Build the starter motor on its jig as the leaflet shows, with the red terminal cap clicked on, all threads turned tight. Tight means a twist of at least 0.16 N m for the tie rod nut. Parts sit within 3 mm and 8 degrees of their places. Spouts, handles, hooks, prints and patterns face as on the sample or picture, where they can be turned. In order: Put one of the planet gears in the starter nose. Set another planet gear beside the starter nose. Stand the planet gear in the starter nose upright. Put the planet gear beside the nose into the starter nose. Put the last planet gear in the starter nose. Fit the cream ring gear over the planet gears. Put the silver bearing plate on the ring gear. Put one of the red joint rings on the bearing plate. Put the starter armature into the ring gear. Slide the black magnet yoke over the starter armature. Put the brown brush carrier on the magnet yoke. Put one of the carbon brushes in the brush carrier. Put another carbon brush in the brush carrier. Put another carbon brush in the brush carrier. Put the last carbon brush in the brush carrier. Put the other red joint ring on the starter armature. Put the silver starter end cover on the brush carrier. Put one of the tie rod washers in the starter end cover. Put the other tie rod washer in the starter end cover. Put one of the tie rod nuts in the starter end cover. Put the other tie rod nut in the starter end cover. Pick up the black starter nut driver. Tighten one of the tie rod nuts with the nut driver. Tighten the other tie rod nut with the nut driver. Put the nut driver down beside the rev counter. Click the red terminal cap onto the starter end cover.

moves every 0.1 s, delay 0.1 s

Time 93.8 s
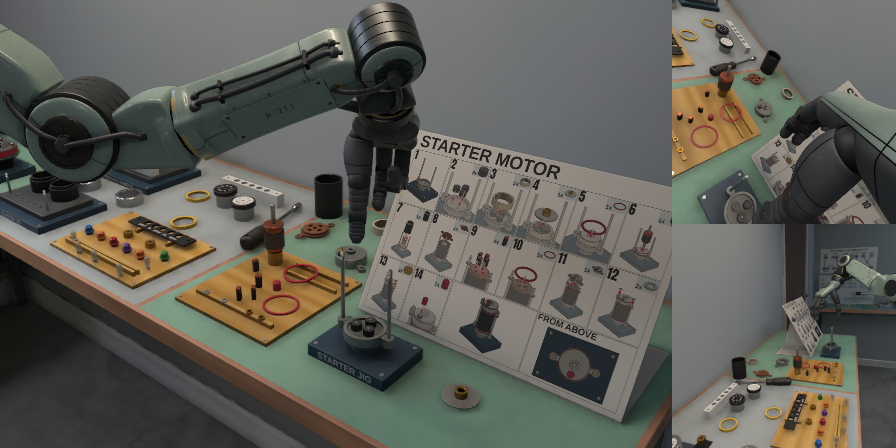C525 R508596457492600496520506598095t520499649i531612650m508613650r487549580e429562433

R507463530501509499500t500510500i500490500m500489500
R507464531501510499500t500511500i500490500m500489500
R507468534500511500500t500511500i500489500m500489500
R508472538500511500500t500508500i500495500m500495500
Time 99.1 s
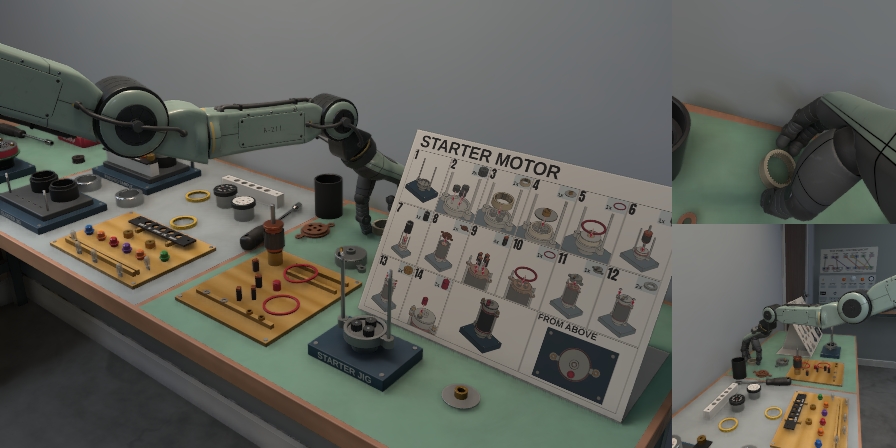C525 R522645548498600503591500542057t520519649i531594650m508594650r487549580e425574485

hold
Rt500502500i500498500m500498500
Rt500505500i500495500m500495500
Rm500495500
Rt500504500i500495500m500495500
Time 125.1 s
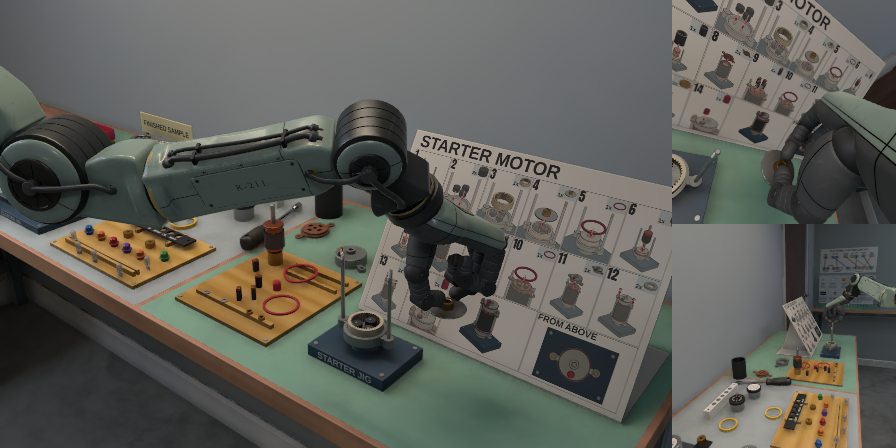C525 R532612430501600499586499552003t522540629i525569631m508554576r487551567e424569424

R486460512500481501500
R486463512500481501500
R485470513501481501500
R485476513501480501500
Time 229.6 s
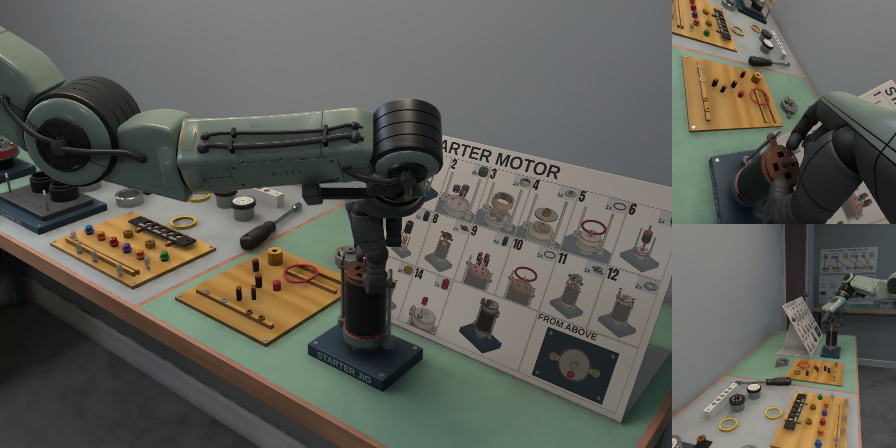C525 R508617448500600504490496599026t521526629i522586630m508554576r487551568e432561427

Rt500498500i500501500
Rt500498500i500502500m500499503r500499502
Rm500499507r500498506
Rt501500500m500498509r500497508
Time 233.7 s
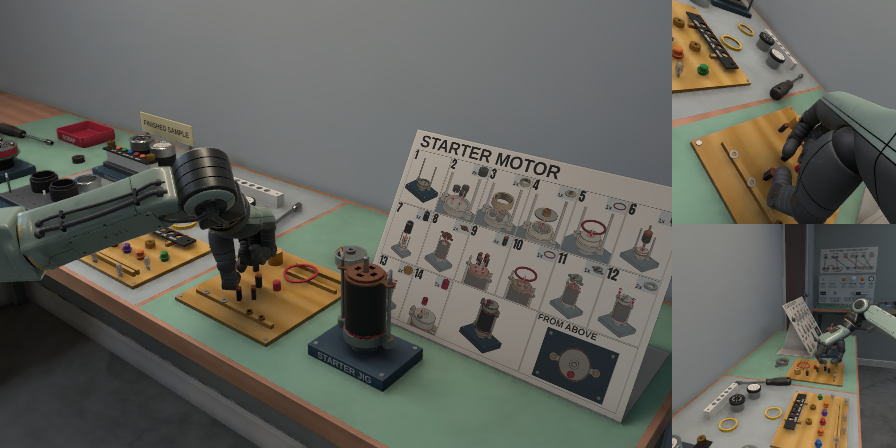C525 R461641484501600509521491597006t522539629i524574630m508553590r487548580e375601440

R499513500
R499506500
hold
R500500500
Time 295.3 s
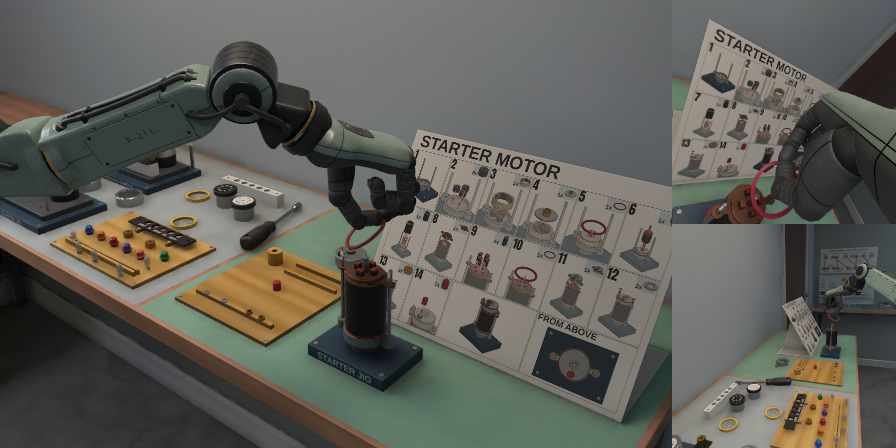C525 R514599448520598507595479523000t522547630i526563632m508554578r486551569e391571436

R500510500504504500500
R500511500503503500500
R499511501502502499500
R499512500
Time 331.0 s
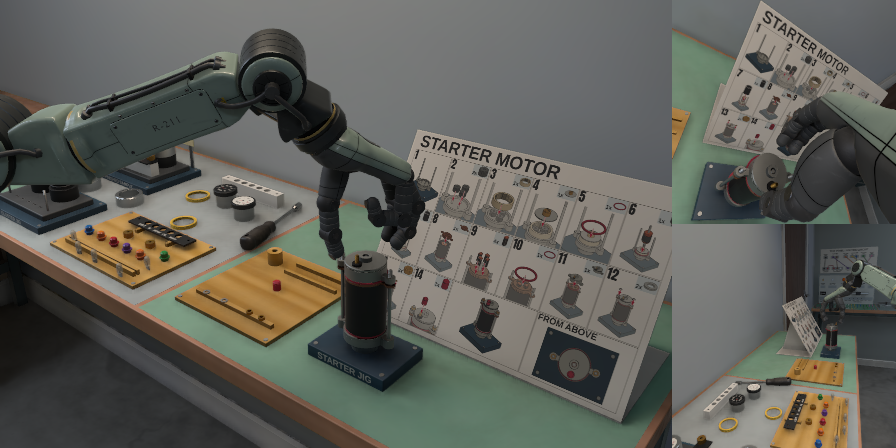C525 R508603447500600497590501544062t519515649i531596650m508597650r486548580e399567435

hold
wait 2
Ri499502501m500499499
Rt500494501i497509502m499487494
Rt500484501i494516501m498466475
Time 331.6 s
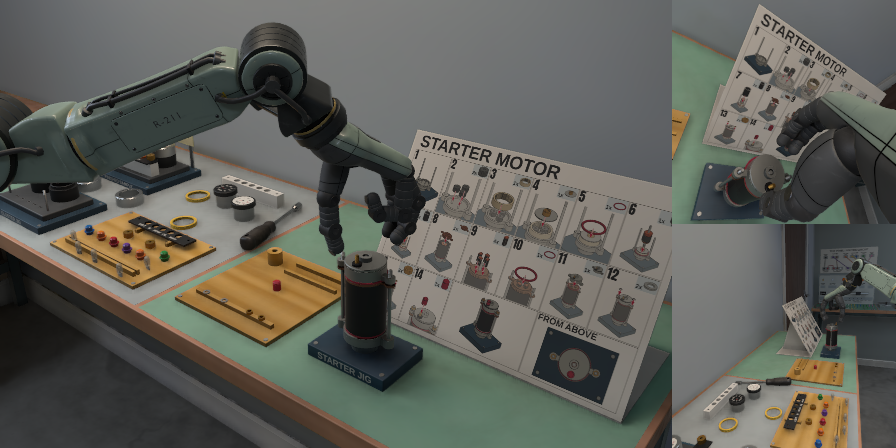C525 R508602447500600497590501544064t519514649i530600651m508593648r486548580e400567435

Rt500477499i492522498m499460453
Rt500481498i493515498m501473451
Rt500487498i495510498m501490472
Ri497505499m501497491
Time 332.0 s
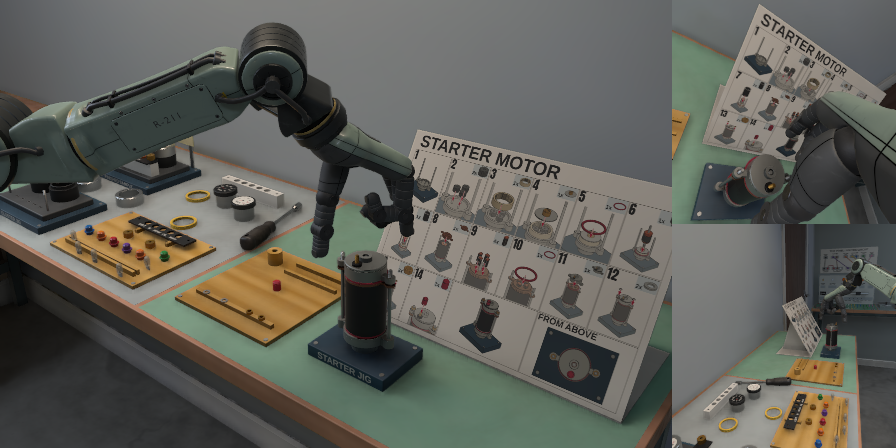C525 R508602447500600497590501544077t519491648i521621649m507553597r486548580e400567435

Rm500500495
hold
R496500503t500504501i500497501
R490501507501498500500t500508501i500494501
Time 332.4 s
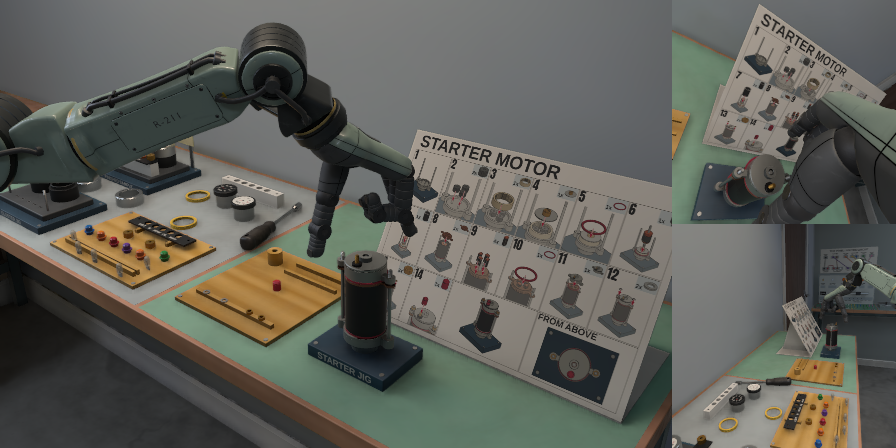C525 R507602448500600497590501544080t519488648i519622649m507553590r486548580e399567435

R482504513501497500500t500510501i500492501
R473506520500496500500t500510500i500491500
R466508525500495500500t500510500i500491500
R463510526501494500500t500511500i500490500
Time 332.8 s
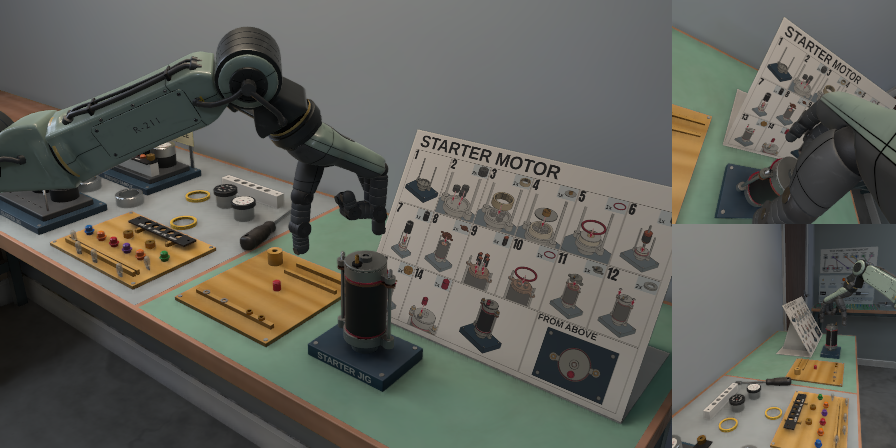C525 R498604454501600498587501548064t519500649i520612650m507553590r486548580e393570437

R462513526501493500500t500510499i500490497
R462516525501493500500t500510494i500490492
R462519524502494500500t501511486i501490487
R463521523502495500500t502510483i502491484
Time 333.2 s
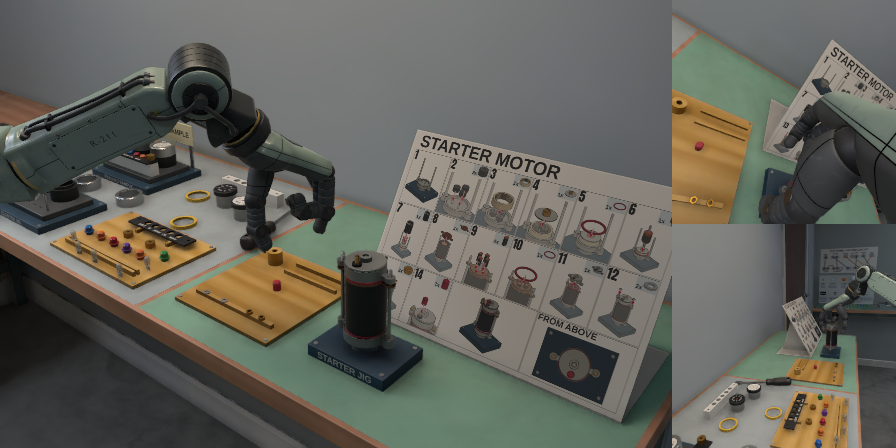C525 R481610466502600499582499557042t520514645i520597644m507553590r486548580e378576439

R464522523501494500500i502491488
R464524522501494500500t501505493i501491494
R465526521501494500500t501507497i501491499
R466527519501495500500t500510498i501490500
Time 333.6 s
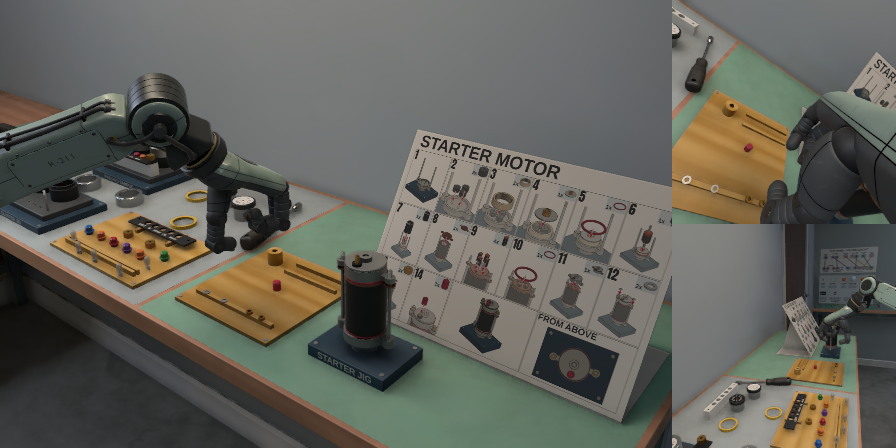C525 R463622477502600501576498565024t522525629i523583631m507553590r486548580e359580439

R468527518501495500500
R469527516501495500500t500506500i500495500
R475523513501496500500t501506500i501496500
R482516510501497500500t500502500i500499499
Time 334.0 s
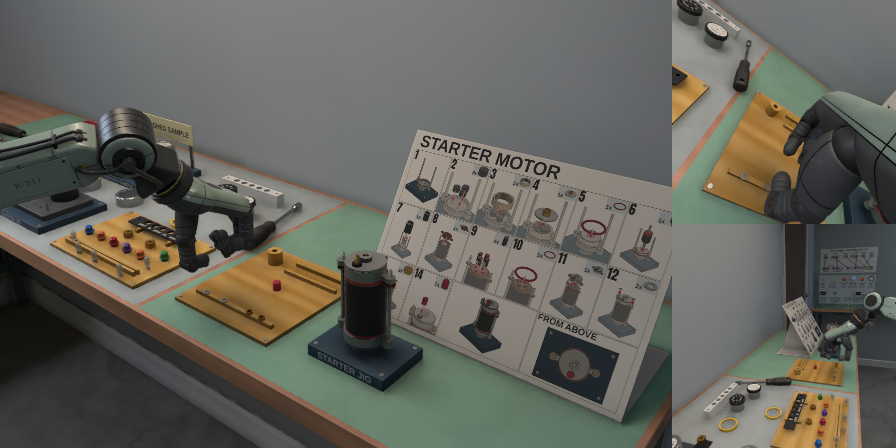C525 R450633484503600502572497570011t522534629i523576631m507552590r486548580e348581437

R490509506t501499499i501495498m500500498r500500498
Rt500498500i500498500m501500500r501500500
R499501500501500501500t500502501
Rt500504501m500500501r500500501
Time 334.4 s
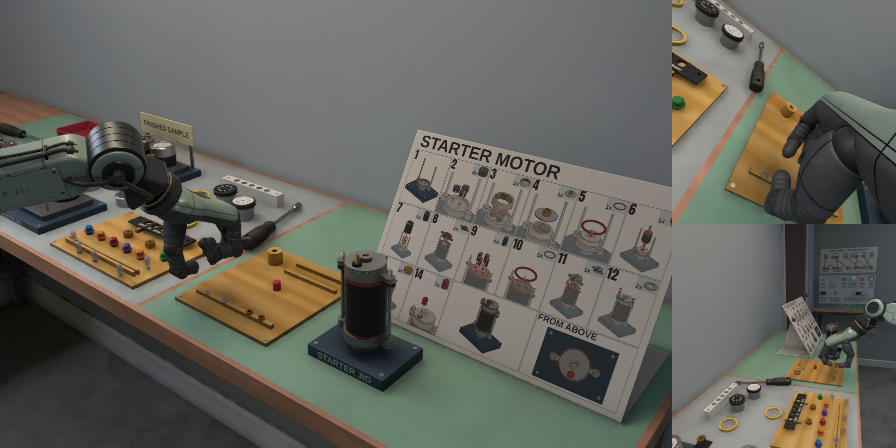C525 R448636486502600502571497571010t522534628i524573630m508552589r487548579e346581437

Rt500505500
R500504500t500502499i500497499m500500499r500500499
R500512500t500500499i500501500m500501500r500500499
R500519500i500499500m500501500
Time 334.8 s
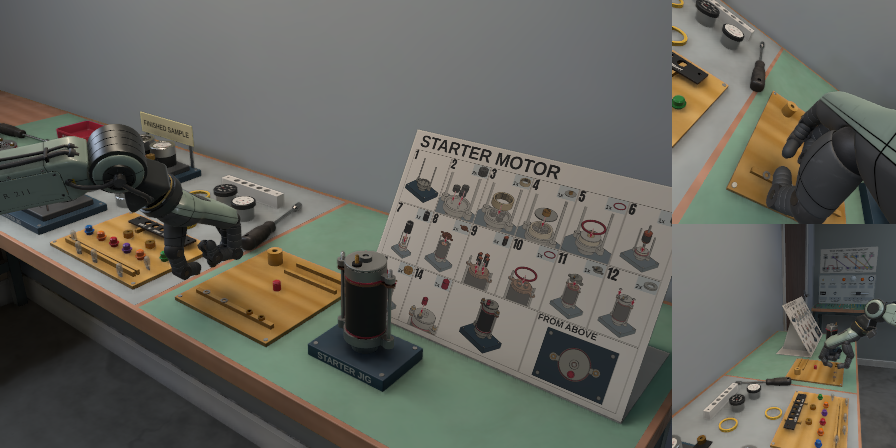C525 R448637486502600503571497571005t522539628i524572630m508552589r487548579e346581437

R501521500t500501500i500501500m500500501r500500501
R500519500
R500514500i500501500
R500509500
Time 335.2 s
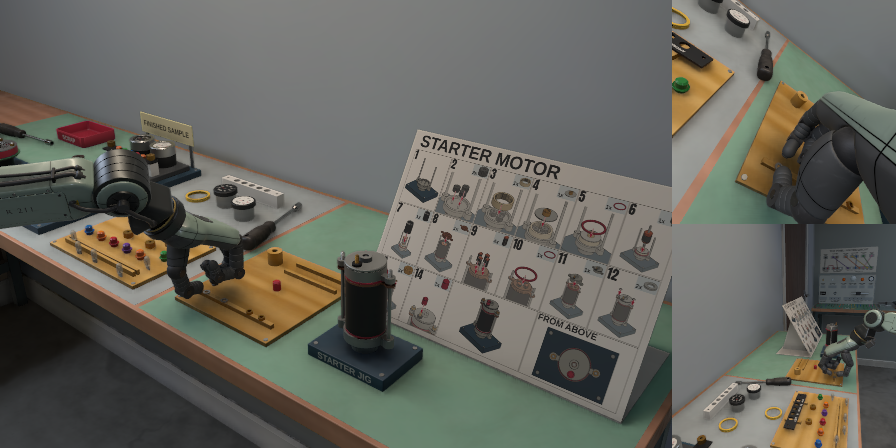C525 R448646486501600503571497571005t522539628i524573630m508552590r487548580e346581437

hold
hold
hold
Rt500503500i500497500
Rt500504500i501495500
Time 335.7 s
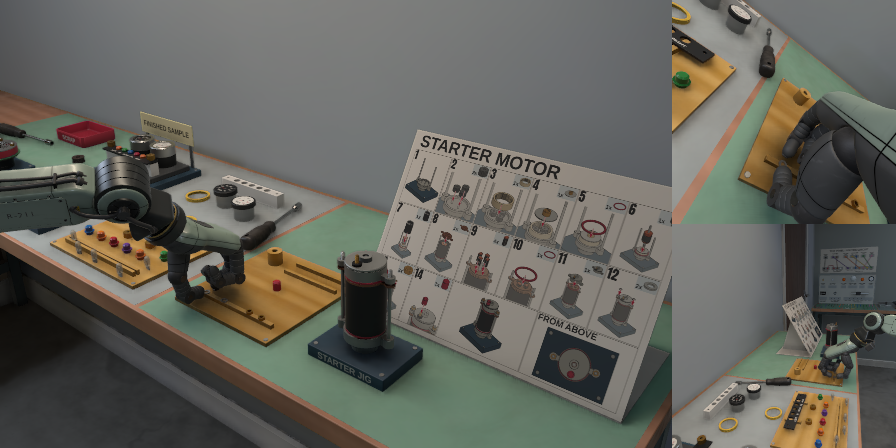C525 R448647486502600503571497571005t523539628i524574630m508552590r487548580e346581437

Rt500504500
Rt500503500i501495500
Rt500503500i500495500
Rt500498500i499500500
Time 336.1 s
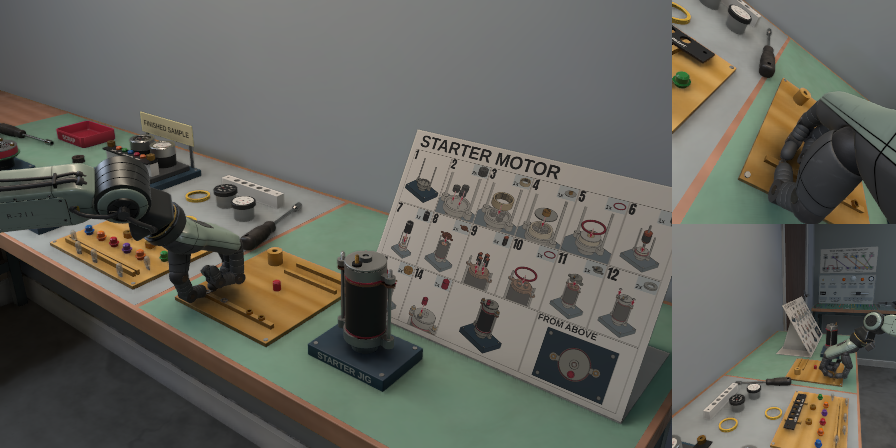C525 R448647486502600503571497571000t523544628i525568631m508552590r487548580e346581437

R499501500t500500499i500499499m500500498r500500498
Rt500500499m500499496r500500496
Rt500503499i500497499
Rt500501501i500499501m500500502r500500502
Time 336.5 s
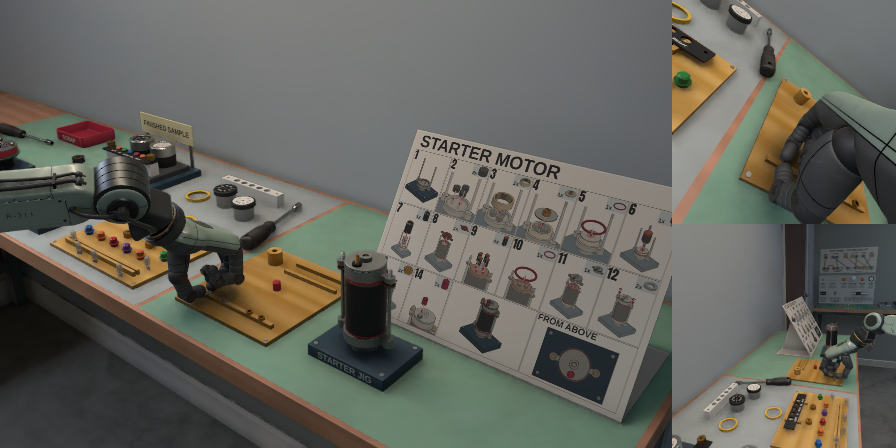C525 R448647486502600503571497571000t523544628i525567630m508552587r487548577e346581437

Rt500503501i500501501
Rt500501500i500499499m500501502r500500502
Rt500502499i500498499m500500497r500501497
R501499500i500497499r500500496
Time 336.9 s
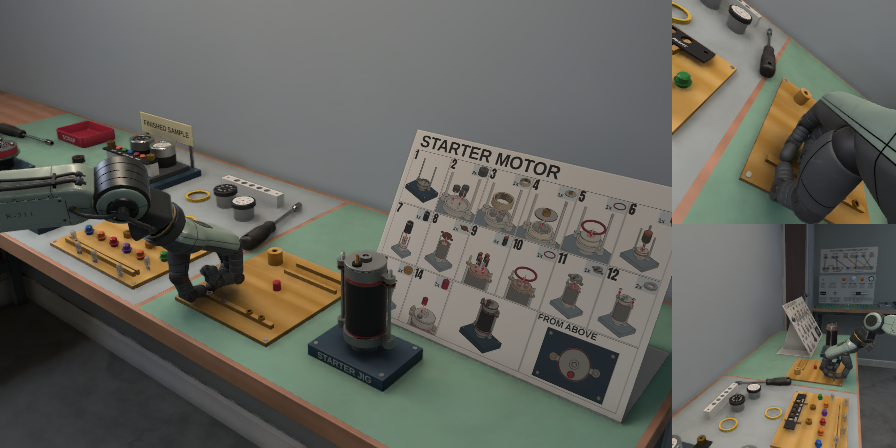C525 R448647486502600503571497571000t522545629i525567631m508552589r487548579e346581437

R501497500t500502499m500500496
R500495500m500500496r500500497
R500493500t500503498i500497498m500500496r500500497
R500495500t500502499i500498499m500500497r500501497
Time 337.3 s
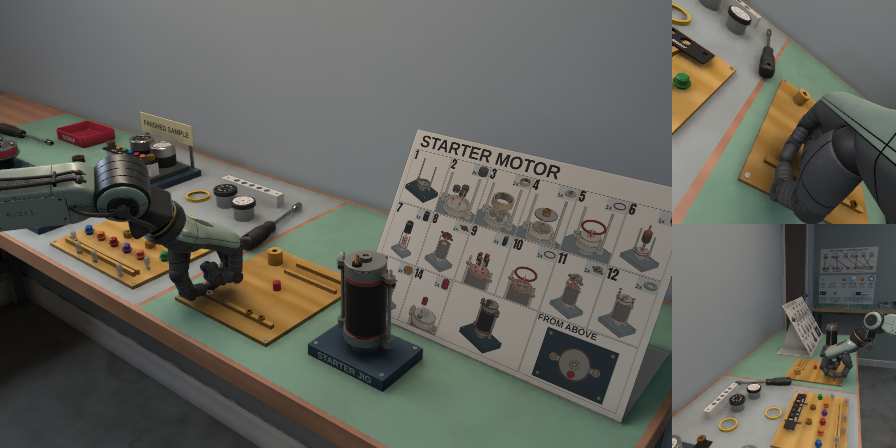C525 R448646486502600503571497571000t522546628i525565630m508552584r487549575e346581437

Rm500501497r500501498
Rr500501498
Ri500499500
hold
R500497500i500499500m500500501
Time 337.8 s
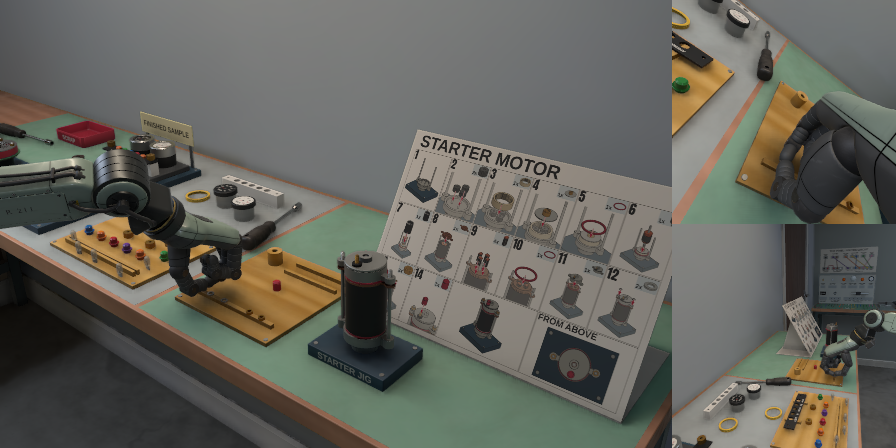C525 R448645486502600503571497571000t522547627i525563630m508553580r487550571e346581437

R500492500t500497500i499504500m500499504r500499504
R500489500t500494501i499509501m500499506r500499507
R500489500t500493501i499509501m499501505r500499507
R500492500m499501504r500500505
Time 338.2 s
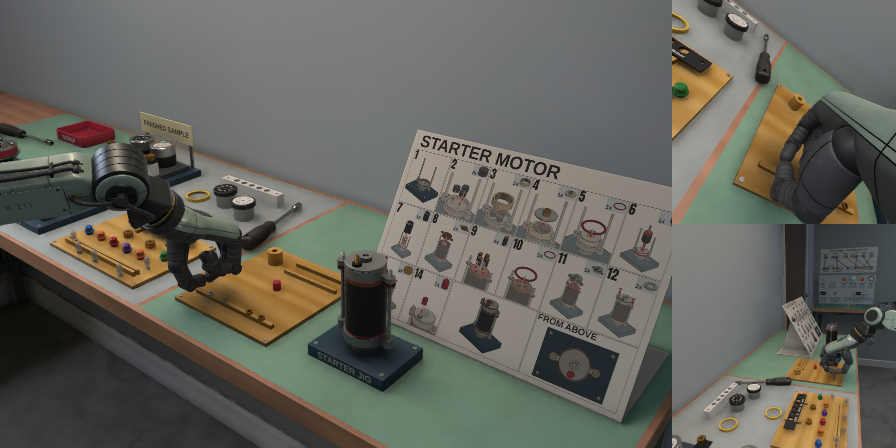C525 R448642486502600503571497571000t522544628i525567630m508552584r487549575e346581437

R499496500r500500502
Rm500500502
R500500500
Rm500499502
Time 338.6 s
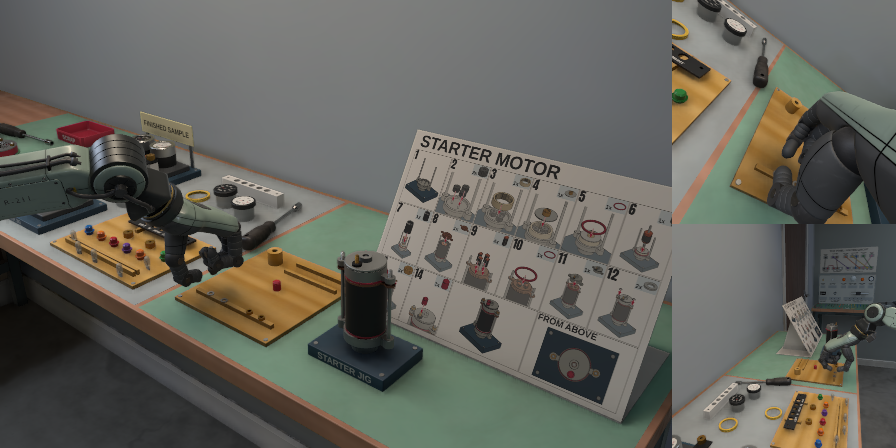C525 R448640486502600503571497571005t522539629i524573631m508553588r487549580e346581437

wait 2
R502502498
R504505497499500499500
R505506497
R505505497
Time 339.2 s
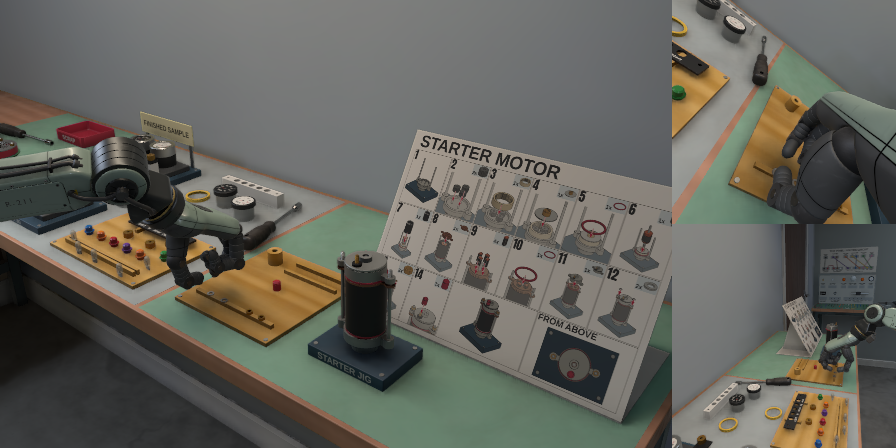C525 R449641485502600502571497571005t522539629i524573631m508552590r487549580e347581437

hold
hold
hold
R500505500
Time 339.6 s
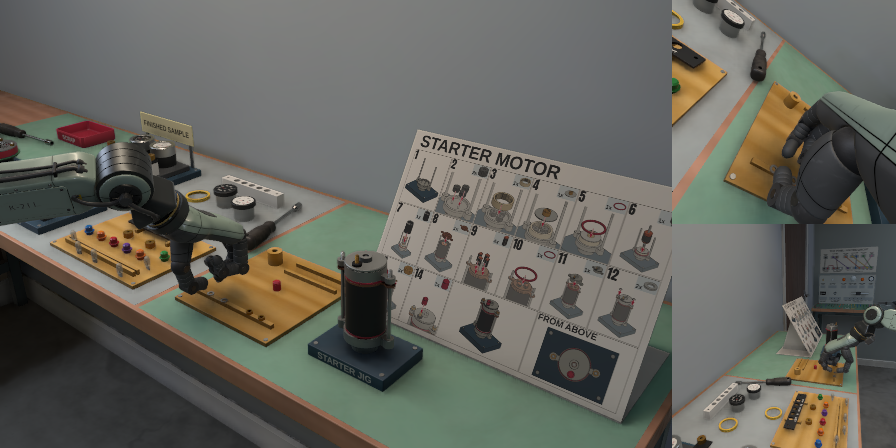C525 R450642484503600502571497571005t522539629i524573631m508552590r487549580e347581437

R500510500
R500511500
R500510500
hold
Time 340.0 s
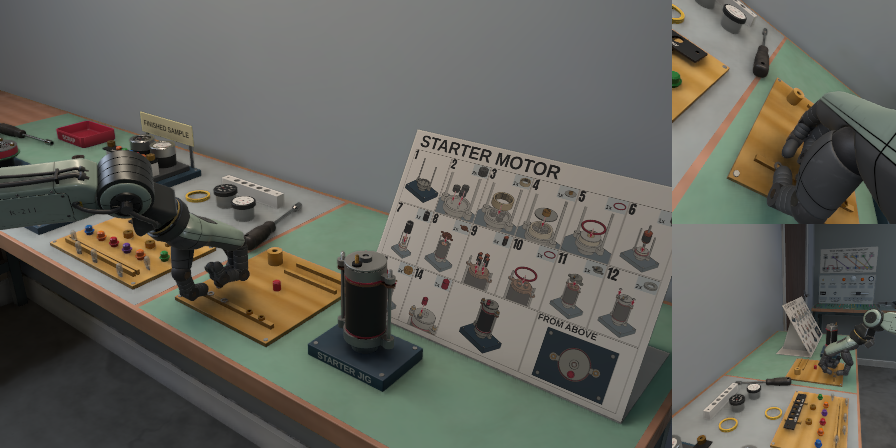C525 R450646484502600502571497571005t522539629i524573631m508552590r487549580e348581437

hold
R500500500
hold
Rt500502500i500498500
Rt500505500i500495500
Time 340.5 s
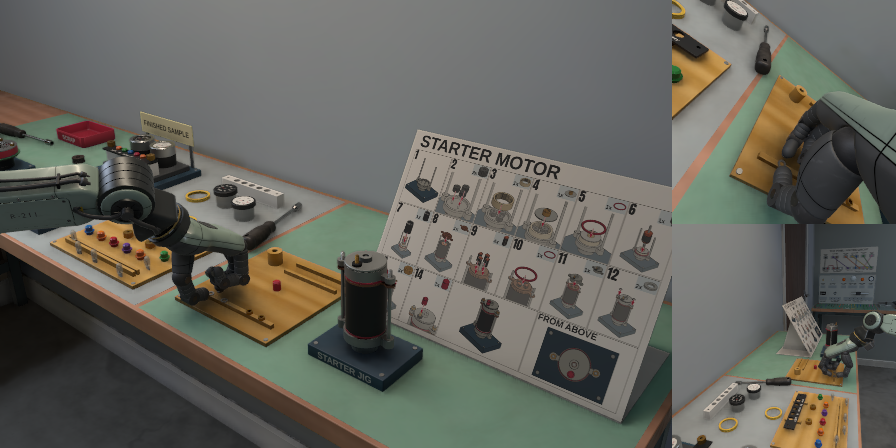C525 R450647484503600502571497571005t522539629i524573631m508552590r487549580e348581437

Ri500495500
Rt500504500i501494499
Rt500499500i501494499
Rt500498500i500497500
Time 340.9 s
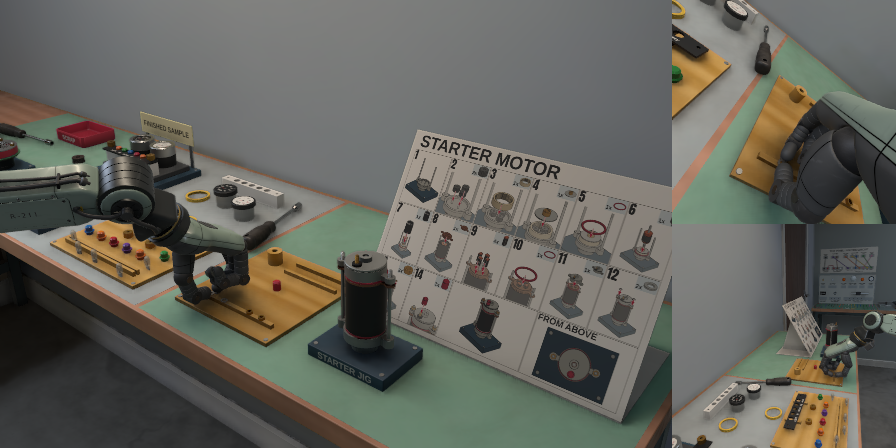C525 R450647484503600502571497571000t522544629i525567631m508552590r487549580e348581437

R500501500t500501499i500499499m500500499r500500499
Rm500500496r500500497
Rt500504499i500498499r500500496
Rt500502500m500500496
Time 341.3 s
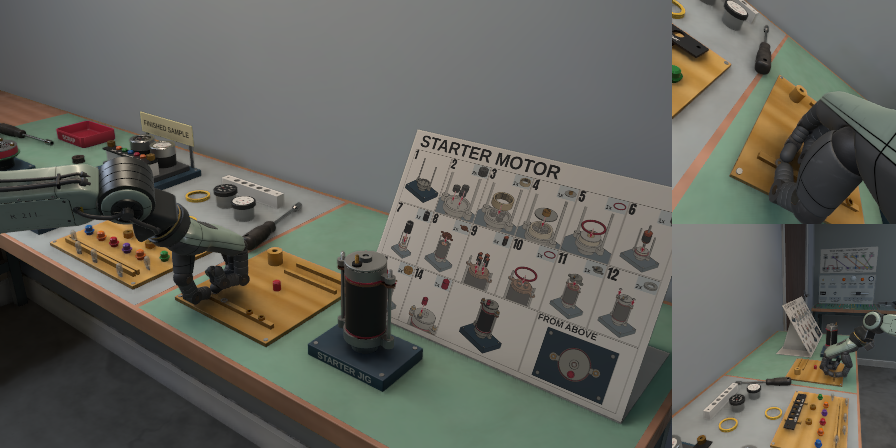C525 R450647484503600502571497571000t522543628i525565630m508552587r487549578e348581437

Rm500500497r500500497
Rm500500497r500501497
hold
Ri500499499
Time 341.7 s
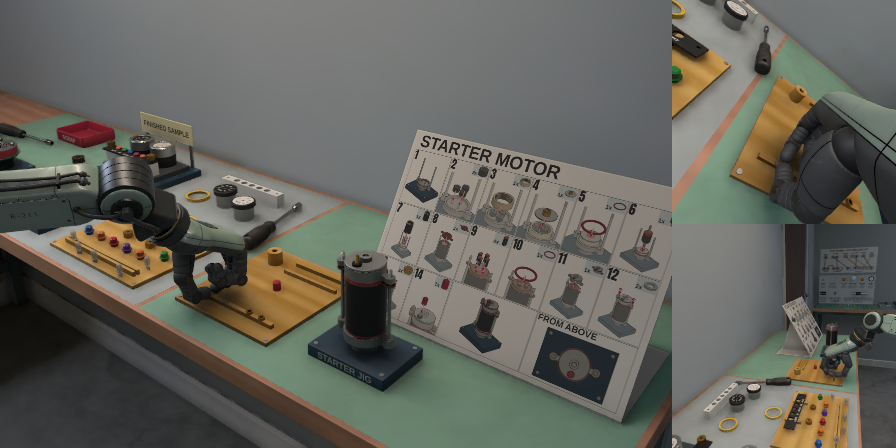C525 R450647484503600502571497571000t522544629i525565630m508552583r487549573e348581437

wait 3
Rt500501500i500499500
Rt500499500i500499500
Ri500501500
hold
Rt500498500i500502500
Rt500497500i499505500m500500501r500500501
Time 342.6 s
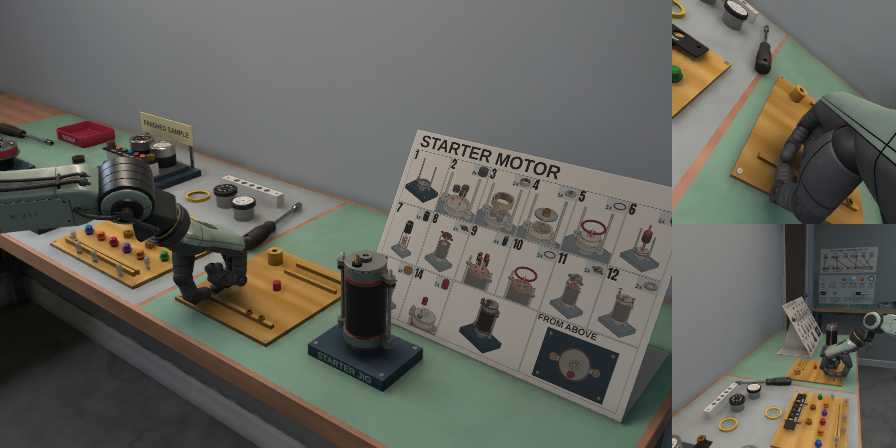C525 R450647484503600502571497571000t522543629i525566630m508552583r487550573e348581437

Rt500495500i499507500m500500503r500499504
Rt500497500r500499505
Rt500499500m500500503r500499505
Rm500500503
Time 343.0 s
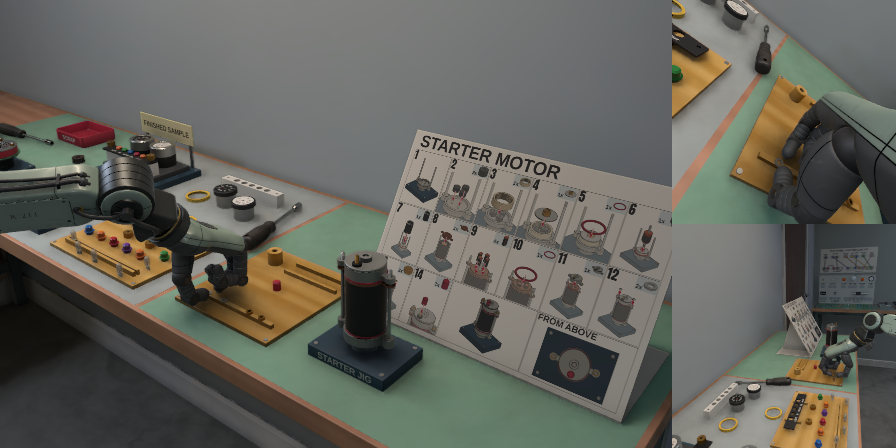C525 R450647484503600502571497571005t522539629i524573630m508552585r487549577e348581437

hold
Rm500500503
hold
hold
R500495500
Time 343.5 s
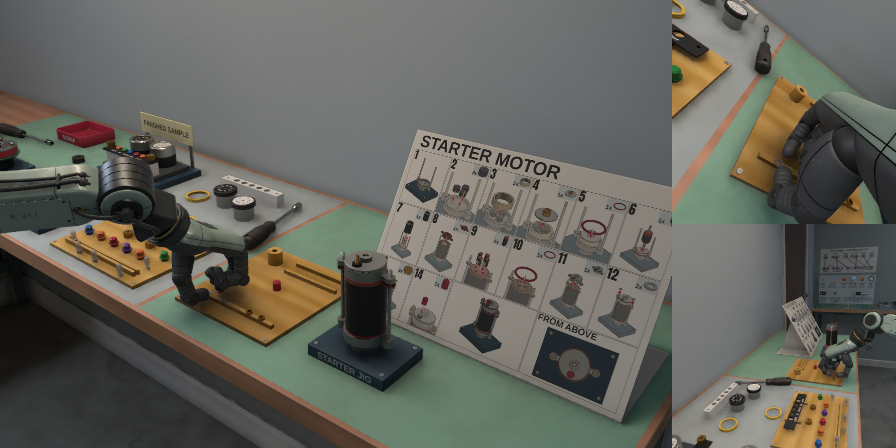C525 R450647484503600502571497571005t522539629i524574630m508552590r487548579e348581437

R500491500500501500500
R500492500500505500500
R499496500500509500500
R499498500500513500500
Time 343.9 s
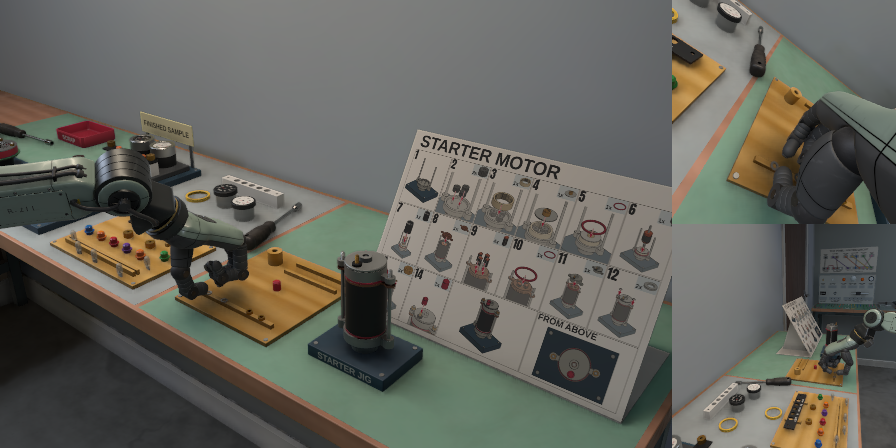C525 R450644484503600502574497567005t522539629i524574630m508552590r487548579e347581437

R499500500500517500500
R499500500500519500500
R499499501500518500500
R499499501500518499500
